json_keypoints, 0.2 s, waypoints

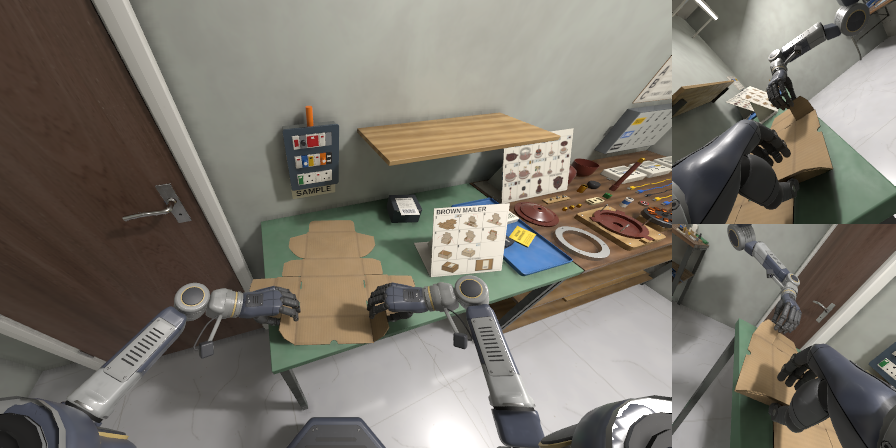R 395 -122 60, 6 42 -91, 13 90 42, 31, tips 15 23 125, 21 70 125, 4 69 125, -12 70 122, -28 72 109. L 387 133 60, 8 -42 -91, -18 89 -42, 31, tips 15 -24 124, 21 -69 125, 4 -70 125, -12 -70 122, -28 -72 109. Base. Head 0 43. Camera 116 0 669, 73 0 -68, 0 -100 0
{"right": {"points": [387.8, -172.5, 168.7, 391.7, -145.3, 49.2, 398.3, -99.5, 70.7], "thumb": [14.8, 23.5, 124.6], "index": [21.0, 69.6, 125.5], "middle": [4.1, 69.4, 125.1], "ring": [-12.4, 70.1, 121.7], "little": [-27.6, 72.0, 108.9]}, "left": {"points": [376.7, 182.8, 168.7, 382.0, 155.6, 49.2, 391.4, 110.4, 70.7], "thumb": [14.9, -23.6, 124.2], "index": [20.9, -69.3, 125.4], "middle": [4.1, -69.7, 125.2], "ring": [-12.4, -69.9, 121.6], "little": [-27.5, -72.0, 108.8]}, "base": [0.0, 0.0, 0.000], "head": [-0.001, 0.749]}

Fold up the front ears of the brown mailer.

{"right": {"points": [386.6, -145.4, 179.3, 390.7, -117.8, 59.9, 397.2, -72.5, 81.2], "thumb": [15.1, 24.1, 124.5], "index": [20.9, 69.9, 125.6], "middle": [4.1, 69.1, 124.9], "little": [-27.5, 71.8, 108.9]}, "left": {"points": [377.5, 156.1, 179.2, 382.9, 128.6, 59.8, 392.2, 83.9, 81.1], "thumb": [15.5, -24.8, 124.1], "index": [20.9, -69.2, 124.6], "ring": [-12.4, -70.3, 121.7], "little": [-27.5, -71.9, 108.8]}, "base": [-0.1, -0.1, 0.000]}
